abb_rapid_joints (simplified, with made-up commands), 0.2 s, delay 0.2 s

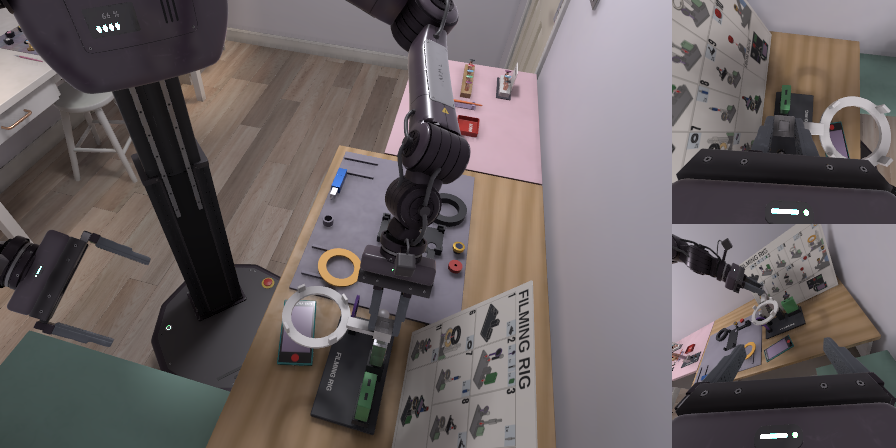R joints 94 88 -146 128 6 6 -102, 381 -164 291, 50 71 -50, 60 -70 -39, 110. L joints 50 50 -68 88 -47 -14 -115, 566 174 205, 36 -36 -86, -71 -70 0, 28. Torso joints 937. Base. Camera 807 -78 833, -56 35 -75, 50 86 3
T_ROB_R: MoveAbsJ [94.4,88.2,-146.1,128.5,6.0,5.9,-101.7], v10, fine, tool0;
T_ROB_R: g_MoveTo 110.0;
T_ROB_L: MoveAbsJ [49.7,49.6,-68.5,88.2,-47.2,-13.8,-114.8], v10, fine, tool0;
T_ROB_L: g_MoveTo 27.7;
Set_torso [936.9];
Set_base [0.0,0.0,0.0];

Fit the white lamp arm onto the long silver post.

T_ROB_L: MoveAbsJ [49.0,49.0,-69.0,86.8,-45.8,-13.5,-115.9], v30, fine, tool0;
T_ROB_L: g_MoveTo 13.6;
Set_base [-0.2,0.1,0.0];
